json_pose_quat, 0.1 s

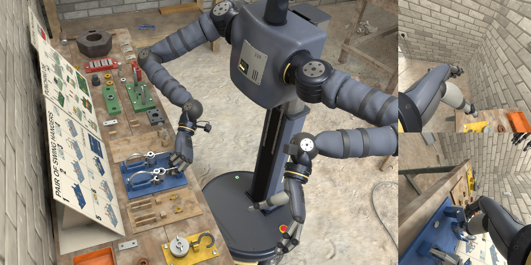R 471 55 47, 70 -9 -71, 14 99 2, 0, tips 15 39 124, 24 54 125, 5 54 125, -10 42 56, -22 42 51. L 448 483 247, 78 -13 -61, -4 -99 15, 96, tips 15 12 123, 21 -106 124, 4 -106 125, -13 -107 122, -28 -104 102. Base. Camera 864 797 1025, -41 -60 -69, -84 54 3
{"right": {"position": [0.471, 0.055, 0.047], "rotation": [0.378, 0.071, 0.923, -0.018], "gripper": 0.000, "thumb": [0.015, 0.039, 0.124], "index": [0.024, 0.054, 0.125], "middle": [0.005, 0.054, 0.125], "ring": [-0.010, 0.042, 0.056], "little": [-0.022, 0.042, 0.051]}, "left": {"position": [0.448, 0.483, 0.247], "rotation": [0.079, 0.897, 0.014, 0.436], "gripper": 0.096, "thumb": [0.015, 0.012, 0.123], "index": [0.021, -0.106, 0.124], "middle": [0.004, -0.106, 0.125], "ring": [-0.013, -0.107, 0.122], "little": [-0.028, -0.104, 0.102]}, "base": [0.000, 0.000, 0.000]}

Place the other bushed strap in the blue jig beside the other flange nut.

{"right": {"position": [0.480, 0.053, 0.047], "thumb": [0.016, 0.058, 0.116], "index": [0.021, 0.041, 0.120], "middle": [0.005, 0.045, 0.121], "ring": [-0.011, 0.042, 0.056]}}
